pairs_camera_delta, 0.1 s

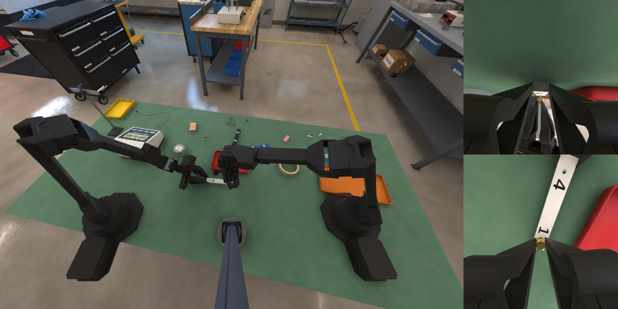R -12 111 679, 1 56 83, -25 -80 54, 11. L -116 113 705, 82 42 39, 15 -82 56, 19. Head 0 55. Camera 1508, 0 -57 -82

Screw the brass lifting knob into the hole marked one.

R: position x=+2 y=+0 z=+0 rotation rx=+0.1 ry=+8.9 rz=+12.4 grip=+15 | L: position x=+0 y=+0 z=+0 rotation rx=+0.0 ry=-0.1 rz=+0.0 grip=-5
